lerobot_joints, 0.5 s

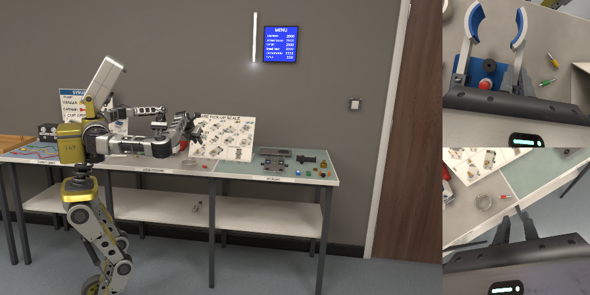R joints 89 35 -76 97 -105 65 23, 560 -51 1081, 51 43 -75, 64 -76 0, 26. L joints 85 64 -86 57 -67 106 -124, 429 446 969, -25 -43 -87, -86 50 0, 13. Torso joints 416. Base. Camera 54 -1779 1591, 33 90 -29, 94 -34 1
{"right_j1.pos": 88.7, "right_j2.pos": 35.1, "right_j3.pos": -75.6, "right_j4.pos": 96.9, "right_j5.pos": -104.9, "right_j6.pos": 64.8, "right_j7.pos": 23.3, "right_grip.pos": 23, "left_j1.pos": 85.1, "left_j2.pos": 64.0, "left_j3.pos": -85.9, "left_j4.pos": 57.1, "left_j5.pos": -67.0, "left_j6.pos": 106.2, "left_j7.pos": -124.1, "left_grip.pos": 12, "t1.pos": 415.6, "forward.pos": 0.0, "left.pos": 0.0, "turn_left.pos": 0.0}

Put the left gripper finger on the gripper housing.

{"right_j1.pos": 88.7, "right_j2.pos": 35.1, "right_j3.pos": -75.6, "right_j4.pos": 96.8, "right_j5.pos": -104.9, "right_j6.pos": 64.8, "right_j7.pos": 23.3, "right_grip.pos": 23, "left_j1.pos": 84.3, "left_j2.pos": 63.8, "left_j3.pos": -86.0, "left_j4.pos": 56.7, "left_j5.pos": -67.1, "left_j6.pos": 105.6, "left_j7.pos": -124.5, "left_grip.pos": 0, "t1.pos": 415.6, "forward.pos": 0.1, "left.pos": 0.0, "turn_left.pos": 0.0}
